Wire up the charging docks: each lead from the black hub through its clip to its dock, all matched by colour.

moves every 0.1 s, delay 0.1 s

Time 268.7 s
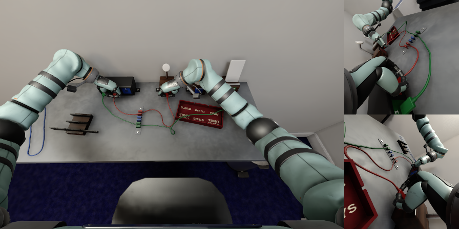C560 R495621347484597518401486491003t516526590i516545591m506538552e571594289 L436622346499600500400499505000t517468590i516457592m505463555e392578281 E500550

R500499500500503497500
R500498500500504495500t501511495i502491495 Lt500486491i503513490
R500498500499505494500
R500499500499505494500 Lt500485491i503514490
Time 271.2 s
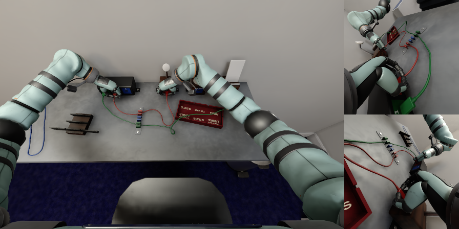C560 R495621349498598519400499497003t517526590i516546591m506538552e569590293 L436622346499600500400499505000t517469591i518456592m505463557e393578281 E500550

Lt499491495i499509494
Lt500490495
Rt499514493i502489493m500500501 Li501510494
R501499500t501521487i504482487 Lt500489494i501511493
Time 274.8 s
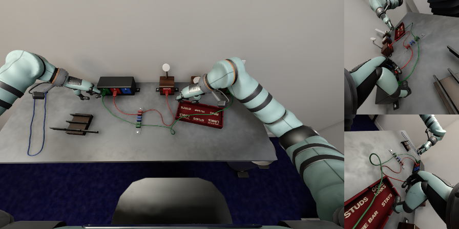C560 R522610327501599512401499512016t514519591i514560592m505537562e600593277 L417610335500600500403500476013t514478590i514443591m506463563e375568261 E500550

R545490470494509500500 L482493492500491500500
R545490470495509500500 L482493493500491500500
R545490470495509501500 L483493493500492501500
R545490471495508501500 L485494493500494501500
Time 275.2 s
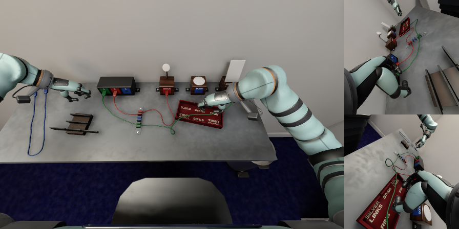C560 R541606314501600505403500526016t514519591i514560592m505537562e615591261 L408608332500600500407500464013t514478590i514443591m506463563e371564254 E500550

R542491473496506500500 L488495495500496500500
R537492475497504500500 L490496496
R530493480 L491496496500499500500
R522495486 L492496496
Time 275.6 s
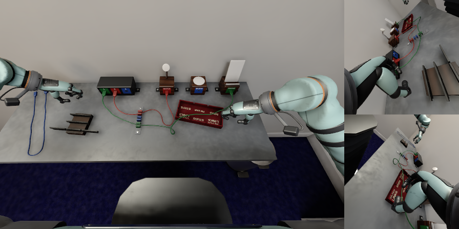C559 R559602302500600500406500534016t514519591i514560592m505537562e624587244 L402606331500600500409500459013t514478590i514443591m506463563e370562252 E500550

R512497493 L495497497
R504498497
hold
R500499500500501500500
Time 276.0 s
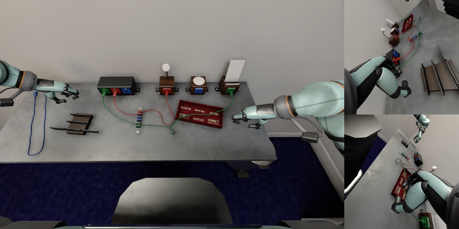C560 R562602300500600500406500533016t514519591i514560592m505537562e625586241 L401606330500600500409500458013t514478590i514443591m506463563e369562251 E500550

hold
hold
B500501500
B500508500
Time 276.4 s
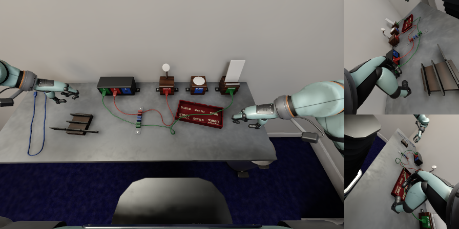C560 R562602300500600500406500534016t514519591i514560592m505537562e625586241 L401606330500600500409500458013t514478590i514443591m506463563e369562251 E500550

R500498499 B500520500
B500534500
B500546501
B499554501
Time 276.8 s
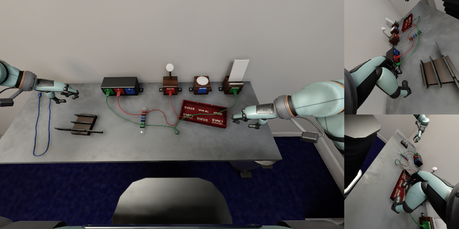C560 R561602300499600500406499534016t514519591i514560592m505537562e620586242 L400605330500600500409500458013t514478590i514443591m506463563e364562251 E500550

R497498499 B499559501
B499560501
B500556501
B500549501
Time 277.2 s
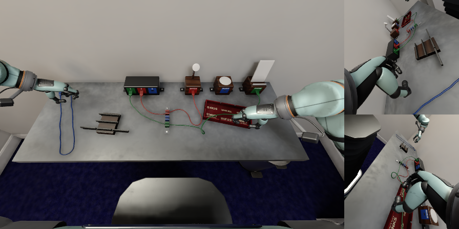C559 R562602300500600500406500534016t514519591i514560592m505537562e623586241 L401606330500600500409500458013t514478590i514443591m506463563e367562251 E500550

B500539500
B499527500
B500513500
L504496498
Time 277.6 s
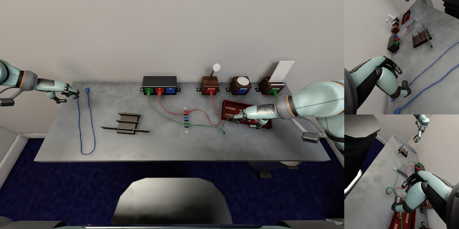C560 R563602300500600500406500534016t514519591i514560592m505537562e627586240 L402606330501600500409501458013t514478590i514443591m506463563e371562251 E500550

hold
hold
hold
hold
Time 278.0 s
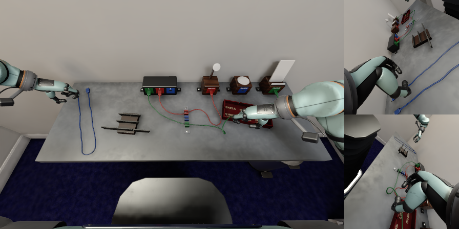C560 R562602300500600500406500534016t514519591i514560592m505537562e624586241 L401606330500600500409500458013t514478590i514443591m506463563e368562251 E500550

hold
hold
hold
hold
